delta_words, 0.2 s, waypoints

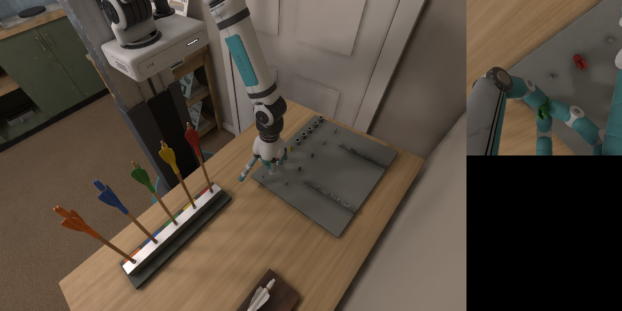R 49 666 503, -1 100 1, 72 1 -70, 7, tips 0 -11 132, 105 -34 135, 7 9 132, -7 10 132, -104 -34 137. Base. Camera 718, -9 76 64, 99 11 0

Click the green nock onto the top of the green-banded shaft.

R left 36 up 89 near 61 tipaway 0 close 7t500505496i490503507m497496496r504495497l504501503 B500499500
